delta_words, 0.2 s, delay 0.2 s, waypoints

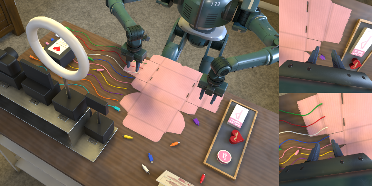R 24 927 878, 0 100 0, 87 0 -49, 38. L 358 921 695, 0 100 -1, 87 -1 -49, 41. Base. Camera 1007, 5 79 61, 100 -6 0

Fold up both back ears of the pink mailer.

R left 5 down 2 tipaway 0 close 35 L left 5 down 3 near 6 tipnear 1 close 35 B499500500
